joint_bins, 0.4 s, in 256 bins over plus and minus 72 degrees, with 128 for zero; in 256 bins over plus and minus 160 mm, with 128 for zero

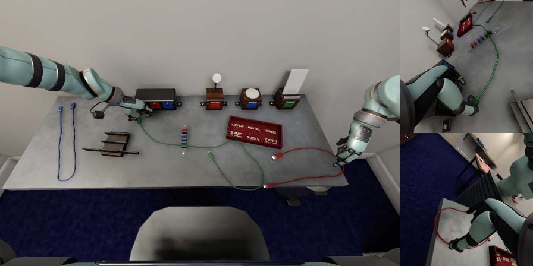R joints 29 83 -28 93 160 -135 -83, 347 -448 52, 0 0 -100, -86 51 0, 49, tips 13 -3 104, 13 81 105, 5 36 63. L joints 110 61 -137 92 -8 31 78, 507 225 22, -7 2 -100, -30 95 4, 19, tips 14 -17 91, 14 -61 91, 5 -37 62. Torso joints 208. Base. Head 0 50. Camera 155 -1 513, 50 0 -86, 0 -100 0

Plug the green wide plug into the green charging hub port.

128 128 128 128 128 128 128 154 128 128 128 128 128 128 128 128 128 120 130 134 126 123 126 132 62 128 128 128 128 128 128 128 128 128 128 128 128 128 128 128
